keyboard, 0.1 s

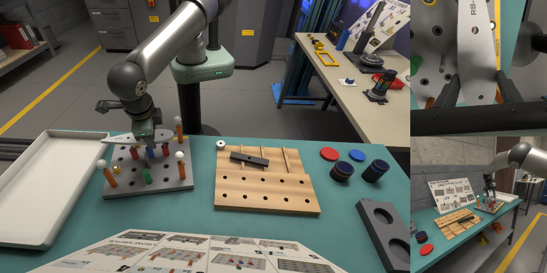R -165 422 433, -2 96 27, -12 -27 96, 55. Base. Camera 538, -1 70 71, 100 1 0

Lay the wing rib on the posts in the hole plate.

> x10
